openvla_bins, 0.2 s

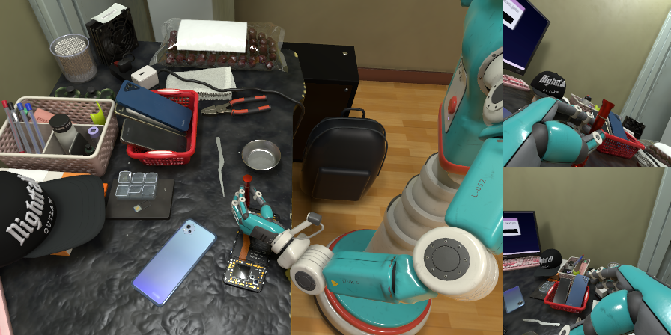R 59 -373 645, -18 98 2, -98 -18 5, 63, tips 10 -8 81, 14 69 82, 3 70 83, -8 70 80, -19 69 68. L -5 41 643, -23 -79 56, 93 -1 37, 6, tips 13 -25 81, 13 -42 84, 2 -40 83, -9 -39 81, -14 -26 40. Camera 632, 2 -60 -80

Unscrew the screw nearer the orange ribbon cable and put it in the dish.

128 128 128 128 128 128 255 128 128 128 128 128 128 128 128 128 128 128 128 128 128 128 129 128 128 129 113 108 0 128 128 128 128 128 128 128 128 128 128 128 128 128 128 128
